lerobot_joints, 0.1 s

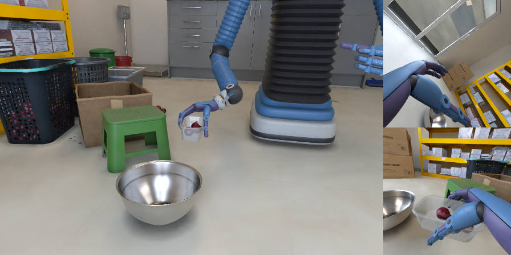R joints 11 21 -16 92 131 69 -41, 640 -443 184, 66 -20 -72, -2 -97 24, 91, tips 15 -13 143, 23 96 142, 6 91 142, -11 92 137. L joints 43 16 -27 80 115 -29 11, 865 2 516, 3 -99 17, -100 -1 10, 116, tips 15 27 139, 23 -111 142, 6 -111 142, -11 -111 137. Torso joints 109. Camera 1627 -239 551, -92 -20 -34, -22 98 1
{"right_j1.pos": 10.9, "right_j2.pos": 21.3, "right_j3.pos": -16.3, "right_j4.pos": 92.4, "right_j5.pos": 131.4, "right_j6.pos": 68.6, "right_j7.pos": -41.4, "right_grip.pos": 78, "right_thumb_x.pos": 14.6, "right_thumb_y.pos": -12.5, "right_thumb_z.pos": 143.2, "right_index_x.pos": 22.6, "right_index_y.pos": 96.0, "right_index_z.pos": 141.8, "right_middle_x.pos": 5.9, "right_middle_y.pos": 90.7, "right_middle_z.pos": 142.1, "right_ring_x.pos": -10.7, "right_ring_y.pos": 92.1, "right_ring_z.pos": 137.4, "left_j1.pos": 42.5, "left_j2.pos": 16.2, "left_j3.pos": -27.1, "left_j4.pos": 79.8, "left_j5.pos": 115.2, "left_j6.pos": -29.0, "left_j7.pos": 11.4, "left_grip.pos": 100, "left_thumb_x.pos": 15.1, "left_thumb_y.pos": 26.8, "left_thumb_z.pos": 138.8, "left_index_x.pos": 23.0, "left_index_y.pos": -110.8, "left_index_z.pos": 142.2, "left_middle_x.pos": 6.0, "left_middle_y.pos": -110.8, "left_middle_z.pos": 142.1, "left_ring_x.pos": -10.5, "left_ring_y.pos": -111.5, "left_ring_z.pos": 137.5, "t1.pos": 109.4}

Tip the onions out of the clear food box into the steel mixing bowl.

{"right_j1.pos": 15.7, "right_j2.pos": 22.4, "right_j3.pos": -16.3, "right_j4.pos": 89.2, "right_j5.pos": 134.5, "right_j6.pos": 66.0, "right_j7.pos": -44.2, "right_grip.pos": 66, "right_thumb_x.pos": 13.7, "right_thumb_y.pos": 5.1, "right_thumb_z.pos": 146.6, "right_index_x.pos": 22.6, "right_index_y.pos": 82.7, "right_index_z.pos": 141.9, "right_middle_x.pos": 6.2, "right_middle_y.pos": 84.1, "right_middle_z.pos": 141.3, "right_ring_x.pos": -10.0, "right_ring_y.pos": 87.0, "right_ring_z.pos": 137.9, "left_j1.pos": 42.5, "left_j2.pos": 16.2, "left_j3.pos": -27.1, "left_j4.pos": 79.9, "left_j5.pos": 115.2, "left_j6.pos": -29.0, "left_j7.pos": 11.4, "left_grip.pos": 100, "left_thumb_x.pos": 15.1, "left_thumb_y.pos": 26.8, "left_thumb_z.pos": 138.8, "left_index_x.pos": 23.1, "left_index_y.pos": -110.8, "left_index_z.pos": 142.2, "left_middle_x.pos": 6.0, "left_middle_y.pos": -110.8, "left_middle_z.pos": 142.1, "left_ring_x.pos": -10.6, "left_ring_y.pos": -111.5, "left_ring_z.pos": 137.5, "t1.pos": 109.3}
